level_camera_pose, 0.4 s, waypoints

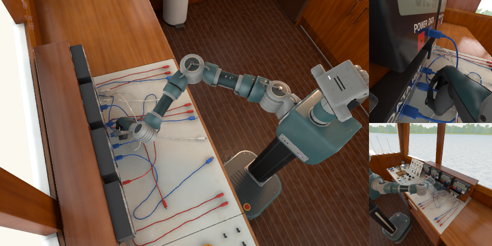R -206 1109 507, -44 89 -13, -32 -2 95, 0, tips 17 36 106, 19 54 108, 7 43 74, -10 40 66, -21 39 59. Base. Camera 1985, 7 89 46, 100 -8 0
R449777377456589487468498595000t500500500i500500500m500500500r500500500l500500500 B500500500

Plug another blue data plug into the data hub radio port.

R446777374452587488474499596000t503518489i504482488m500500495r500500495l501501496
